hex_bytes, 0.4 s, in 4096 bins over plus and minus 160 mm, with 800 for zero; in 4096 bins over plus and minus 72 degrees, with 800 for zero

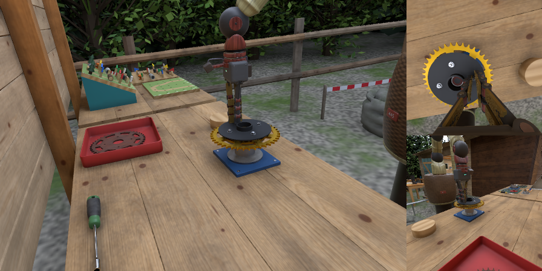R 80 309 800, -1 100 0, -20 0 98, 9. Base. Camera 435, -3 41 91, 100 8 0

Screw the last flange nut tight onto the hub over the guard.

7F48017FB800800800D9C800800800
